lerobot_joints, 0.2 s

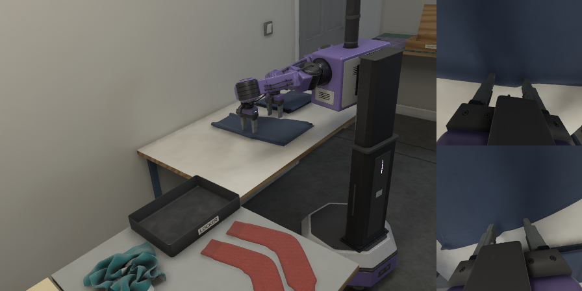R joints 82 -6 80 75 -67 -94 9, 427 131 44, 0 0 -100, 98 19 0, 60. L joints 113 83 45 124 -76 -84 -14, 383 348 44, 0 0 -100, -98 -20 0, 60. Torso joints 751. Base. Camera -1062 1425 900, 76 -46 -46, -56 -82 -10
{"right_j1.pos": 81.9, "right_j2.pos": -5.7, "right_j3.pos": 79.6, "right_j4.pos": 74.8, "right_j5.pos": -66.9, "right_j6.pos": -94.2, "right_j7.pos": 8.9, "right_grip.pos": 64, "left_j1.pos": 113.3, "left_j2.pos": 83.4, "left_j3.pos": 45.2, "left_j4.pos": 123.7, "left_j5.pos": -75.8, "left_j6.pos": -83.8, "left_j7.pos": -13.5, "left_grip.pos": 64, "t1.pos": 750.7, "forward.pos": 0.0, "left.pos": 0.0, "turn_left.pos": 0.0}

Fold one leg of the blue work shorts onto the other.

{"right_j1.pos": 80.9, "right_j2.pos": -6.1, "right_j3.pos": 78.8, "right_j4.pos": 73.8, "right_j5.pos": -68.1, "right_j6.pos": -93.0, "right_j7.pos": 8.1, "right_grip.pos": 64, "left_j1.pos": 111.9, "left_j2.pos": 82.4, "left_j3.pos": 44.4, "left_j4.pos": 122.8, "left_j5.pos": -77.5, "left_j6.pos": -81.2, "left_j7.pos": -14.2, "left_grip.pos": 64, "t1.pos": 750.7, "forward.pos": 0.1, "left.pos": 0.0, "turn_left.pos": 0.0}
